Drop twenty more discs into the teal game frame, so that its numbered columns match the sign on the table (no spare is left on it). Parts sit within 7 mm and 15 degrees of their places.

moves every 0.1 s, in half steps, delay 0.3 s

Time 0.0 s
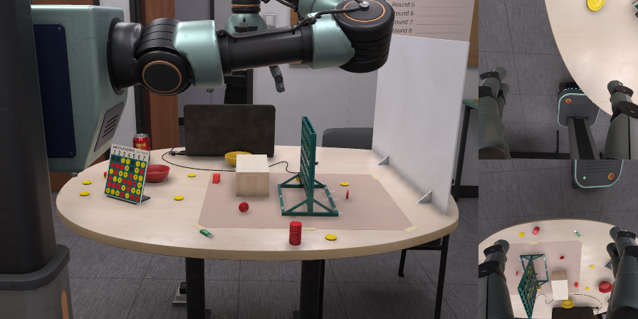C516 R503536511500600500400500503126t500425646i512574647m488574647e549508454 L355615604500600500600500497126t500575645i512426647m488426647e352562525

R499498496 L499498498
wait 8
L499496498t500499500i500501500m500501500
L497482497t500491500i500509500m500509500
L495464496t500488500i500512500m500512500
L479454492502498501500t500489500i500511500m500511500
L463456485504498501500t500492500i500511500m500511500
L439474472508494502500t500493500i500511500m500511500
L423492462510490501500t500494500i500511500m500511500
L426498459510492501500t500494500i500511500m500511500
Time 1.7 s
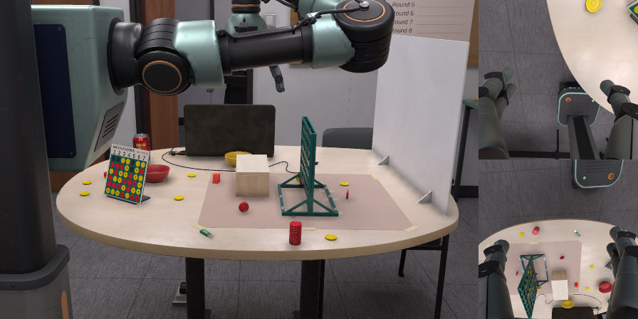C516 R503536511500600500400500503126t500425646i512574647m488574647e549507454 L354609604500600500600500497109t500564646i512438647m488438647e351562524

L439494464508494500500t500494499i500511496m500511496
L469494479t500493499i500511492m500511492
Lt500492500i500513486m500513486
Lt500491496i500512487m500512487
R501500498 Lt500491494i500511492m500511492
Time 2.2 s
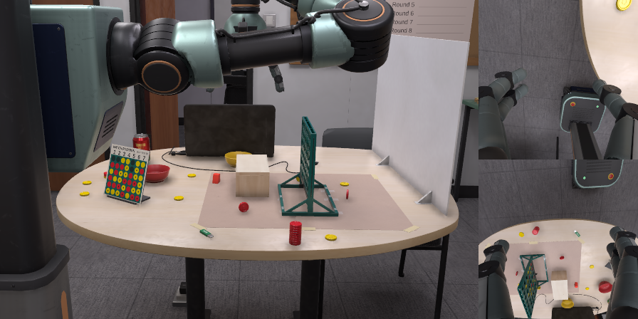C516 R502536511500600500400500503126t500425646i512574647m488574647e549507454 L337605596498600509600501503082t500554646i512454646m488454646e340572515

Lt500491490i500509497m500509497
Lt500487487i500504499m500504499
Lt500489490i500503499m500503499
Lt500492495
L499498498t500495498i500501500m500501500
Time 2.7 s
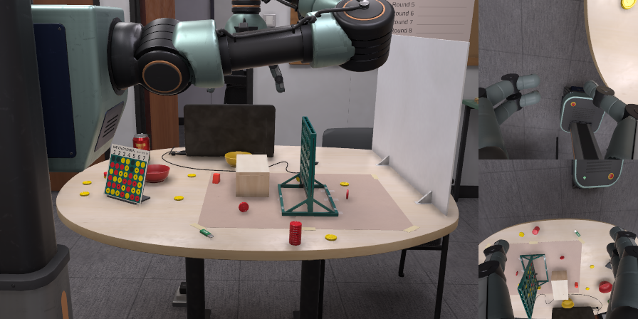C516 R503536511500600500400500503126t500425646i512574647m488574647e549507454 L336605595498600509600501504050t500540639i512473631m488473631e339573514

L497498497t500503504i500501500m500501500
Lt500499501i500506498m500506498
Lt500497499i500501500m500501500
Li500499501m500499501
hold
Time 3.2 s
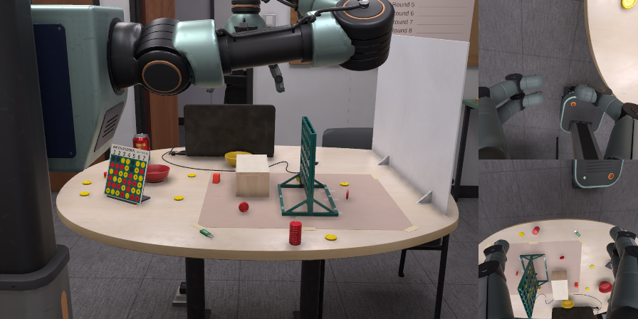C516 R503536511500600500400500503126t500425646i512574647m488574647e548507453 L336605595498600509600501504036t500528630i512476630m488476630e339573514

B502501498
B506506492
B513512483
B521519473
B528524464
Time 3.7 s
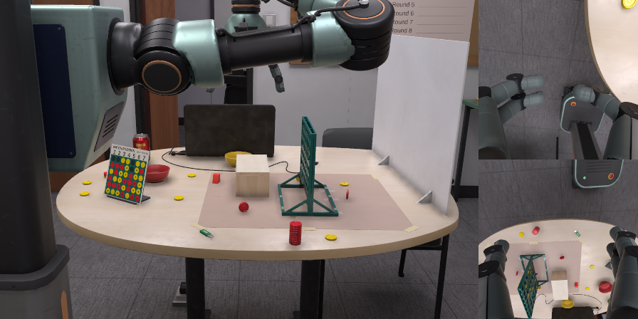C516 R503536511500600500400500503126t500425646i512574647m488574647e548507453 L336605595498600509600501503032t500526629i512476631m488476631e339573515

B535530456
B541535449
B545538444
B550541438
B552542435
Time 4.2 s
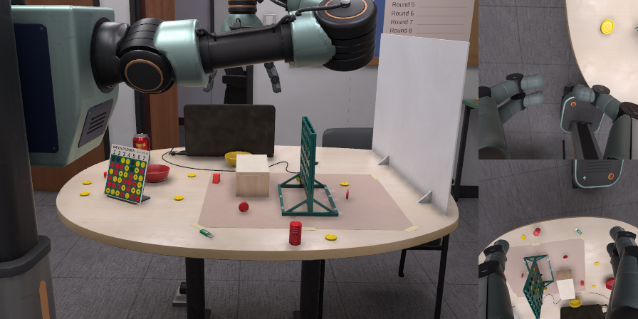C516 R500536512500600500401500514126t500425646i512574647m488574647e539506451 L343605614499600509600501493032t500525629i512476631m488476631e337573534

B555545431
B555545431
B556545431
B554544433
B550541436
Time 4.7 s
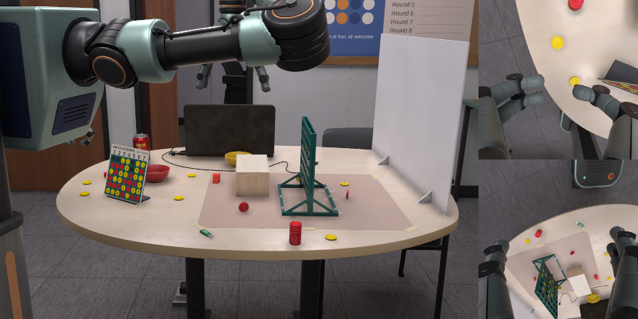C516 R495536518500600500407500536126t500425646i512574647m488574647e520507449 L365605652501600509596501471032t500525629i512476631m488476631e342573575

B548539439
B543535446
B538532453
B531527460
B525522468
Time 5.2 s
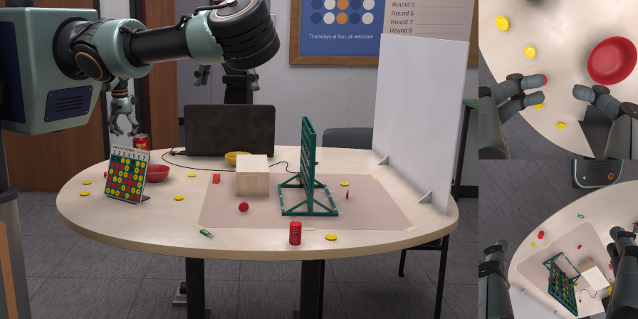C516 R492536525500600500418500557126t500425646i512574647m488574647e499507451 L398606686503600508586501448032t500525629i512476631m488476631e357573617

B517516477
B511510485
hold
hold
hold
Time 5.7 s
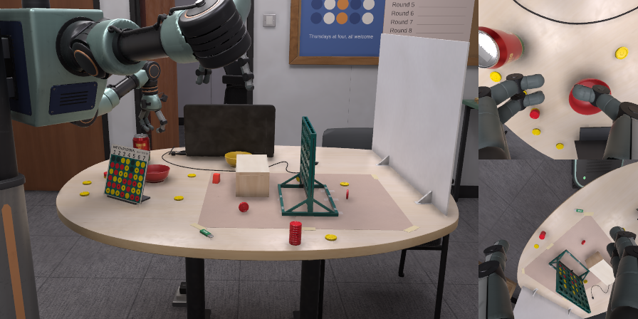C516 R491536530500600499427500568126t500425646i512574647m488574647e488507455 L420606702504600507578501437032t500525629i512476631m488476631e370573639

hold
hold
hold
hold
hold
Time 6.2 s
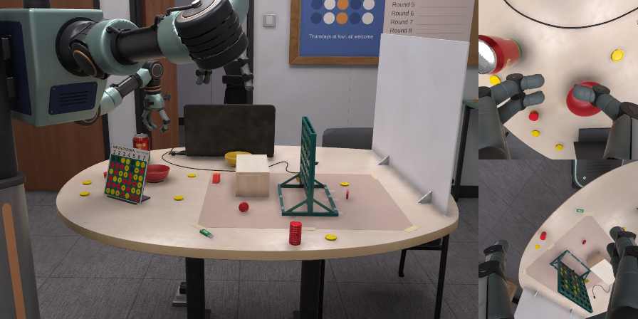C516 R491536529500600500427500569126t500425646i512574647m488574647e487507455 L422605702504600508577502436032t500525629i512476631m488476631e371573640

L483504501
L465512505502498501500
L443516505506496500500
L425514500510494501500
L407514497510492501500
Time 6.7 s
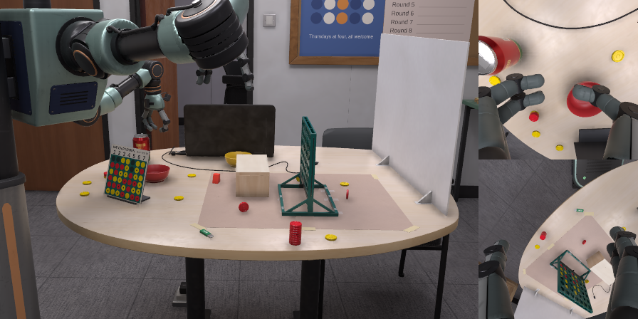C516 R491536529500600500427500569126t500425646i512574647m488574647e487507455 L421606703504600508577502436032t500525629i512476631m488476631e370573640

L398516494510492501500
L395524497505494504500
L402532501499496504500
L407540507492500506500
L411548514489504509500
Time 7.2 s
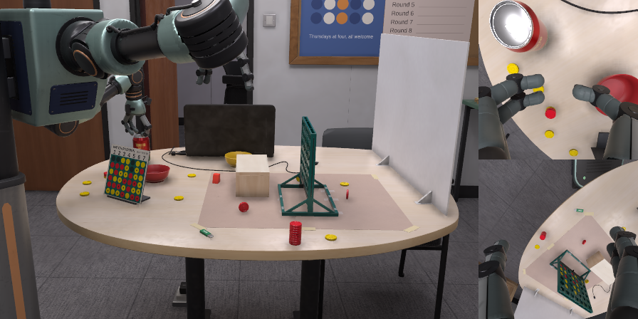C516 R491536529500600500427500569126t500425646i512574647m488574647e487506455 L401610703503599516581507441032t500525629i512476631m488476631e350581638

L426548535486504506500
L443542555484498504500
L471532565486490498500
L497524562489484495500
L508524538493488494500
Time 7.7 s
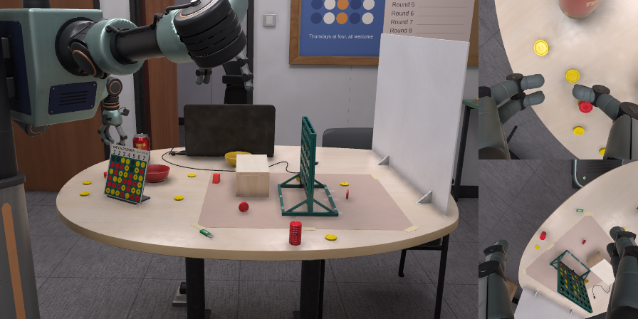C516 R491536529500600500427500569126t500425646i512574647m488574647e487506455 L378621707498600509580508440032t500525629i512476631m488476631e330579641

L508526515
L501518502
L498504499
hold
hold
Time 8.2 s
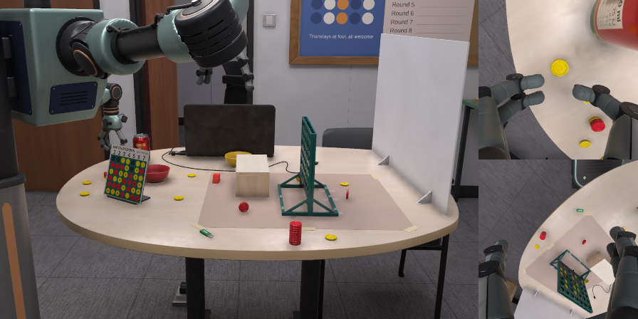C516 R491536529500600500427500569126t500425646i512574647m488574647e487506455 L375630719500600500585500447032t500525629i512476631m488476631e338573648

hold
hold
L501498498
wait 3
L503524503498498499500
L504550507
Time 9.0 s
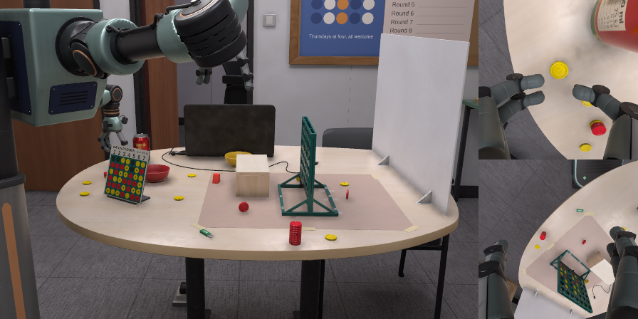C516 R491536529500600500427500569126t500425646i512574647m488574647e487506455 L375630719500600500585500447032t500525629i512476631m488476631e338573648

L505556505
L501546504
L500532500
L498518499
hold
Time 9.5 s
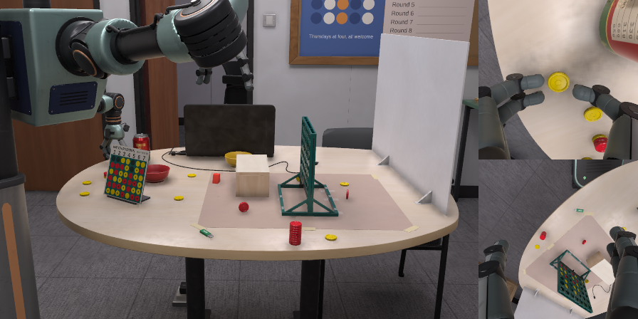C516 R491536529500600500427500569126t500425646i512574647m488574647e487506455 L376640720500600499585499448032t500525629i512476631m488476631e343573649

hold
hold
Lt500496500i500505500m500505500
L501500498
Lt500496500i500505500m500505500
Lt500501500i500501500m500501500
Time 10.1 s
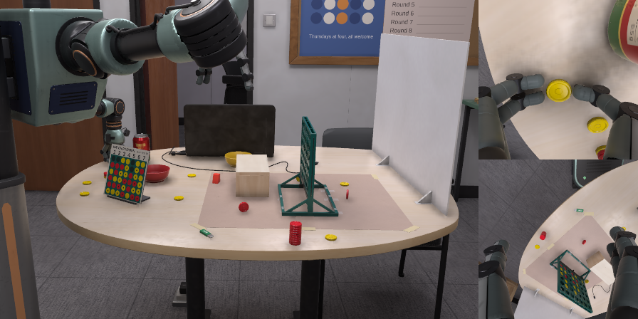C516 R491536529500600500427500569126t500425646i512574647m488574647e487506455 L376644720500600499585500448032t500525629i512476631m488476631e345572649

L498500499t500500499i500501499m500502499
Lt500499498m500503498
L498494499t500498499i500501499
L498482499t500497499i500502499m500503499
L489470495503502497500m500503499
L477464485504506495500t500496499i500503499m500504499
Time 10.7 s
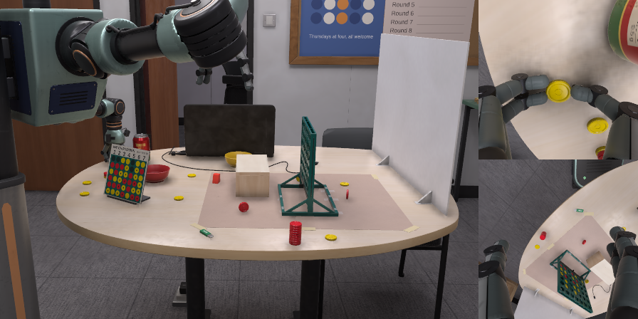C516 R491536529500600500427500569126t500425646i512574647m488574647e487506455 L377644720500600499585500448025t500523629i512481630m488480630e345572649

L466470466507512491500m500505499
L467486441510520486500t500495498i500503499
L483494427514526481500t500494498m500506498
L509486424515526477500
L538472432513522475500
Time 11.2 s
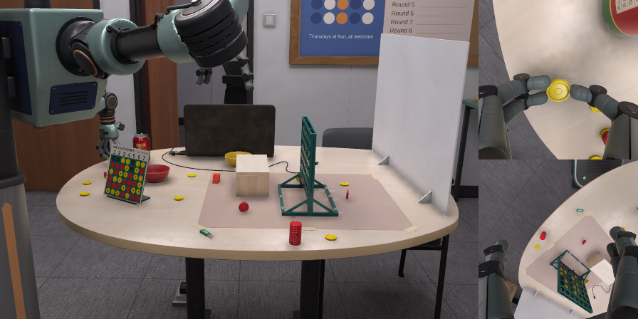C516 R491536529500600500427500569126t500425646i512574647m488574647e487506455 L372637716505600503582498442023t500522629i512484629m488480631e334575645

L562458443514518473500
L574448458514514471500
L578440468516512471500
L579440477516510471500
L581442479514510471500
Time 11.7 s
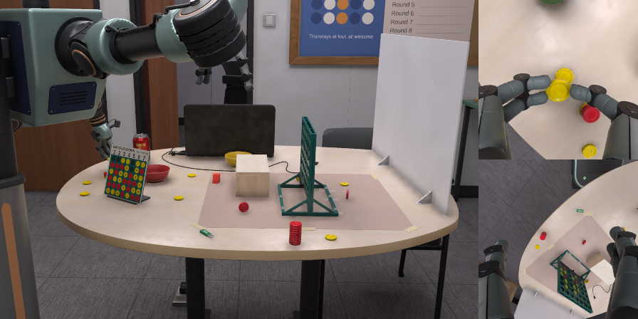C516 R491536529500600500427500569126t500425646i512574647m488574647e487506455 L380631699527595514567492427023t500522630i512484629m488480631e310577634

L587444485515512469500
L588454491514514471500
L594464499514518471500
L594474512513518475500
L594480520514518479500
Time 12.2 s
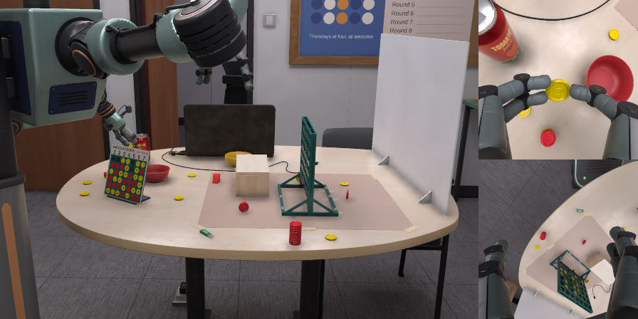C516 R491536529500600500427500569126t500425646i512574647m488574647e487506455 L403615694552582523557487419023t500522630i512484629m488480631e311580630

L594478527514520481500
L581472516513518483500
L558464500511514484500
L534468489510510488500
hold
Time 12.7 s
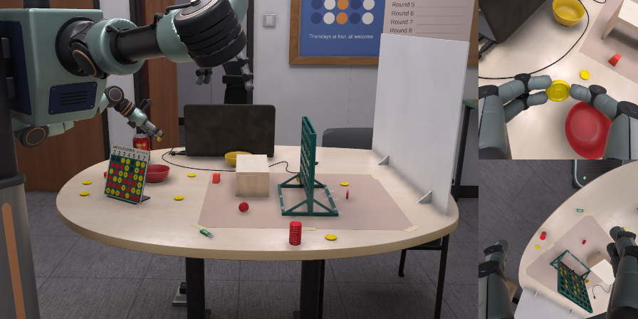C516 R491536529500600500427500569126t500425646i512574647m488574647e487506455 L429609698571567521539487409022t500522630i512485629m488480631e331587629

hold
L498498499
hold
B500497500
L498498499 B501490500
B503479500
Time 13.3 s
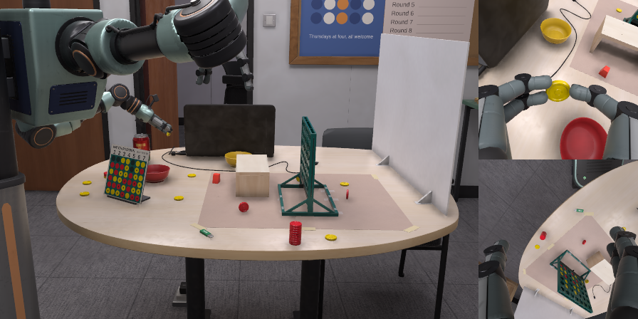C516 R491536529500600500427500569126t500425646i512574647m488574647e487506455 L435604697577561520533490406022t500522630i512485629m488480631e337587629

L503496497500500500500 B505468500
L505496495 B507457500
B508448499
B509441499
B510436499
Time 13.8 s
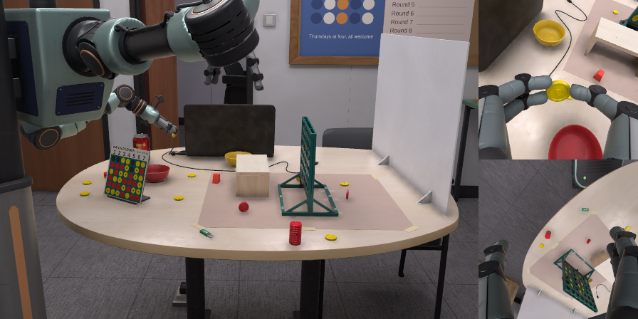C516 R498536524500600499427501569126t500425646i512574647m488574647e493506451 L443604692577561520532489406022t500522630i512485629m488480631e344587625

B511434500
B511432499
B510434499
Lt500494497i500501501 B510435499
L496498499 B510440500
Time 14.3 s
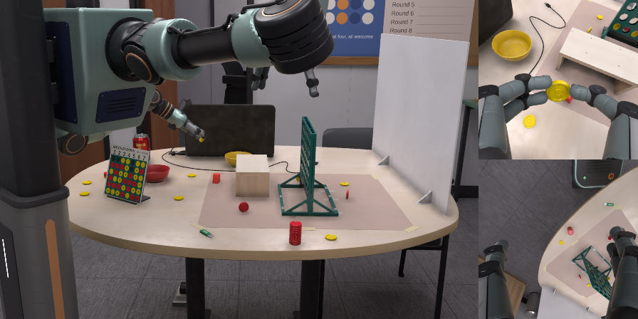C516 R526536504500600500427500569126t500425646i512574647m488574647e519506433 L471604672577561520532489406022t500522630i512485629m488480631e370587607

B509447500
B507455499
B505465499
B503476500
B502486500
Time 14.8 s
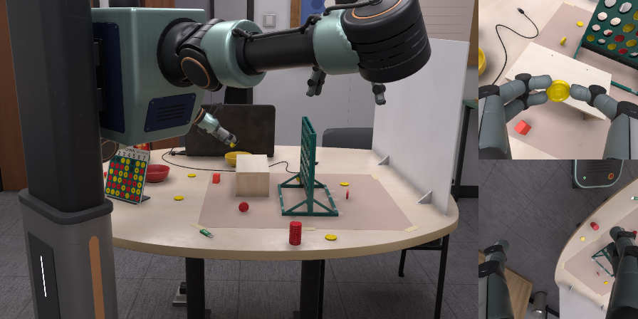C516 R553536486500600500428500569126t500425646i512574647m488574647e546506414 L498604654577561520532490406022t500522630i512485630m488480631e397587588

hold
hold
hold
hold
hold
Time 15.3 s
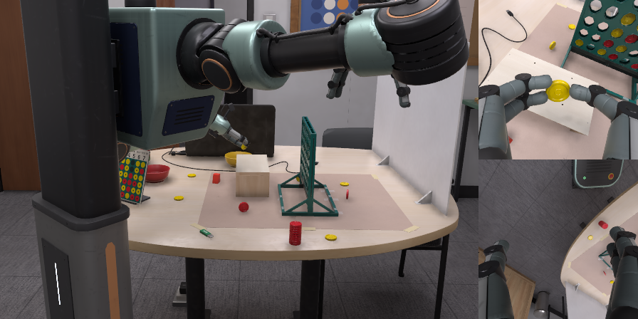C516 R560536480500600500428500569126t500425646i512574647m488574647e555506407 L505604648577561519532490406022t500522630i512485630m488480631e406587582

hold
hold
hold
L507494498501502496500
L518488495504506495500
